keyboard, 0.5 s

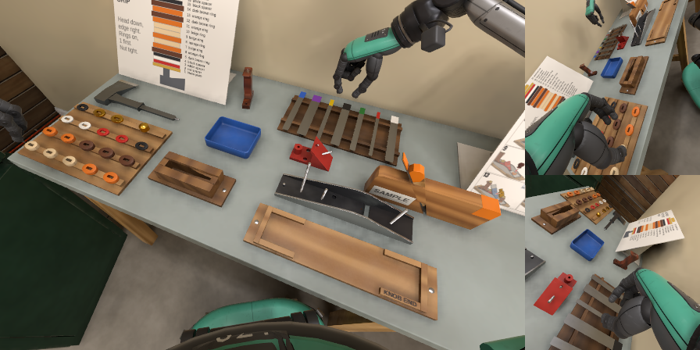R 204 334 463, 0 100 0, -93 0 38, 10, tips 15 29 124, 15 65 125, 6 44 75, -10 40 66, -22 39 60. L -456 306 277, 0 100 1, -89 0 -46, 44, tips 15 -17 124, 24 -76 125, 6 -76 125, -10 -40 66, -22 -39 60. Base. Camera 1277, 2 83 56, 100 -2 0

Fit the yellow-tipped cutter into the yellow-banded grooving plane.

R> a4 f10 w26 x1
